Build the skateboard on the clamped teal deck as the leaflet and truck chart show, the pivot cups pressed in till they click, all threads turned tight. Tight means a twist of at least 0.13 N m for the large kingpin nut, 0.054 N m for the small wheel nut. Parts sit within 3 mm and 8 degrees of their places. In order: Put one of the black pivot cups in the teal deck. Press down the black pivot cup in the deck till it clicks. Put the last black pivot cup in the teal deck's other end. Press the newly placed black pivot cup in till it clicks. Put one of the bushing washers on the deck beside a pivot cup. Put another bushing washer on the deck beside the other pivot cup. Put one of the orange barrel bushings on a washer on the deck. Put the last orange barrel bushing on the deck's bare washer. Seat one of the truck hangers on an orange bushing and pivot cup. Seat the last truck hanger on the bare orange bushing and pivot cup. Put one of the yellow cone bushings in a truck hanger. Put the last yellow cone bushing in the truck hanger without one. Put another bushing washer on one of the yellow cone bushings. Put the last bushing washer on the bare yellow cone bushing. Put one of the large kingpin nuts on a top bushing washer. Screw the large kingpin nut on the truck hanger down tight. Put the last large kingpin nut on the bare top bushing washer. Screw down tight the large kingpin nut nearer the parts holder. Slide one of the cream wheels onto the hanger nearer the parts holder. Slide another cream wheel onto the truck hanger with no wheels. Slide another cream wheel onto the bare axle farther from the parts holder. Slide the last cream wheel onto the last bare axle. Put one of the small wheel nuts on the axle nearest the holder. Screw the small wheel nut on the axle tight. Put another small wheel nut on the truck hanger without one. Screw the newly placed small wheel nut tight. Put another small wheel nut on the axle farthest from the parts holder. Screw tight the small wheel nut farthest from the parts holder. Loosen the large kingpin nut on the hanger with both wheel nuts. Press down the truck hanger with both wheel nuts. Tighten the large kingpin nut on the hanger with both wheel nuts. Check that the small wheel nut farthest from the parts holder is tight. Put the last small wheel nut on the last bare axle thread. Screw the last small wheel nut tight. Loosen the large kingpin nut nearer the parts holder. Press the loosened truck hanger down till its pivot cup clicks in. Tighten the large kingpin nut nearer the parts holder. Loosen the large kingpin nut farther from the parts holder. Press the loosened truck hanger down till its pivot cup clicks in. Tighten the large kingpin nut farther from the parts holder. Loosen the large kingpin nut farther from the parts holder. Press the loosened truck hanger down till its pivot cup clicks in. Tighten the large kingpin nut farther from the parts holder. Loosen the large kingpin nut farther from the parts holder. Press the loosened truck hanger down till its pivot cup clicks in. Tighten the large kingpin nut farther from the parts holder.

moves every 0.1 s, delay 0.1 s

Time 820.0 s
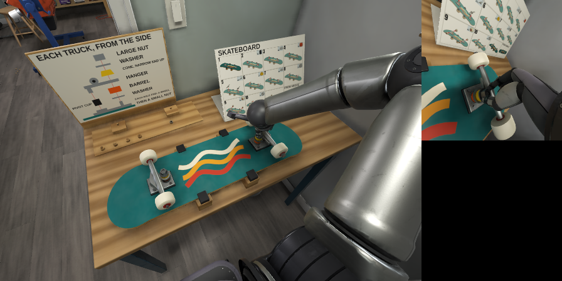C551 R544627361500600500561500579005t510526604i514549605m506538553r492535547e568532301 E475552

hold
hold
hold
hold
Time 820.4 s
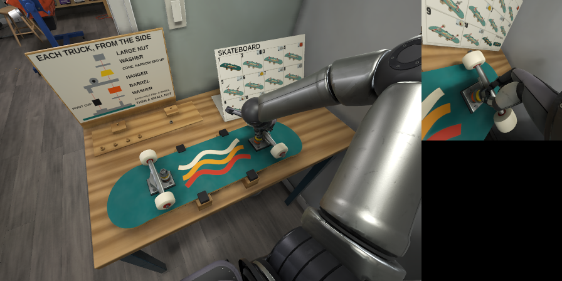C551 R544627361500600500571500570005t510526604i514549606m506538553r492535547e565532303 E475552

R499499498500509500500t510529486i505472484r500501500
R499499498500517500500
R499499499500524500500
R499499499500525500500
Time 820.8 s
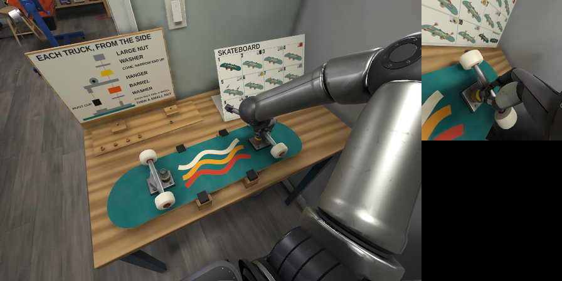C551 R544627361500600500579500562005t511527604i514549606m506538553r492536547e563532304 E475552

R499499499500518500500
Rt511529486i505472485
hold
hold
